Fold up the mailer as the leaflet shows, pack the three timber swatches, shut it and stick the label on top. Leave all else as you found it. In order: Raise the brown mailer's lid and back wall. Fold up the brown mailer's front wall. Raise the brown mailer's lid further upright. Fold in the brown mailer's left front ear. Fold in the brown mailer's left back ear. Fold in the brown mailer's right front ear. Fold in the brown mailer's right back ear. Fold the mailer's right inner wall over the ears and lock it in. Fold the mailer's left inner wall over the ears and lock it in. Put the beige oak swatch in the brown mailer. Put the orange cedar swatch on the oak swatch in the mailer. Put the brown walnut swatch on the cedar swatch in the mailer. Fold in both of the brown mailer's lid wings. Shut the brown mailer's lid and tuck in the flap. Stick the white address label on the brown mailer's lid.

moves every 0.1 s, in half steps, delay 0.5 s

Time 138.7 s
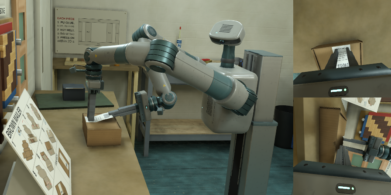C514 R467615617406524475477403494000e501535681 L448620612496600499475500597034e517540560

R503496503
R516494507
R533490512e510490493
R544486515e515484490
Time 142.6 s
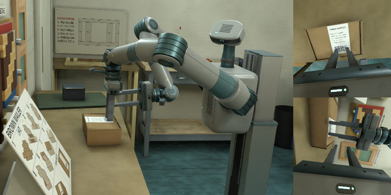C514 R468603636404510474490401497040e503527691 L467621617496600499475500597034e523535555

L587436386496500513500e619488398
L587442386496500513500e621500400
L577452402496500510500e608508416
L562460424496500510500
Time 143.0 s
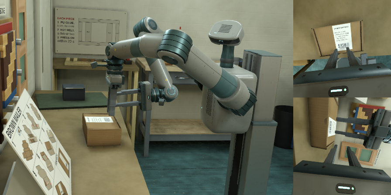C514 R468603636404510474490401497040e503527691 L471609611494600498475500597066e534528547

L539476454
hold
hold
hold
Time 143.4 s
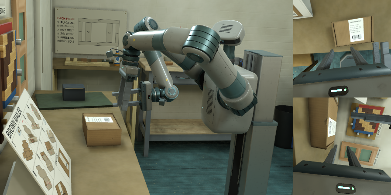C514 R468603635404510474490401497040e503527691 L483600594487599497475499597070e549526534

R501498501
hold
hold
hold
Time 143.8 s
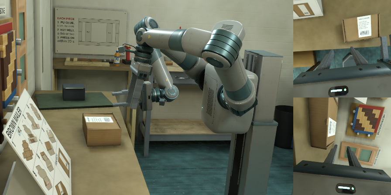C514 R468603635404510474490401497040e503527691 L491595584482598496475499597070e561528525

hold
hold
hold
hold
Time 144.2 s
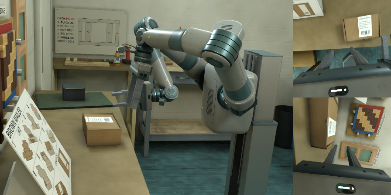C514 R468603635404510474490401497040e503527691 L491595584483598496475500597070e561527526

hold
hold
hold
hold
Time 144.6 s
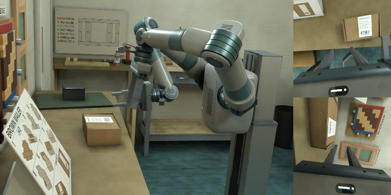C514 R468603635404510474490401497040e503527691 L491595584483598496475500597070e561527526

hold
hold
hold
hold
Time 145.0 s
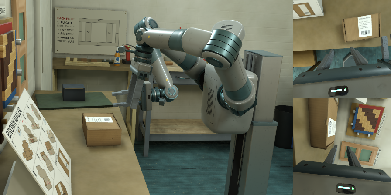C514 R468603635404510474490401497040e503527691 L491595584483598496475500597070e561527526

done
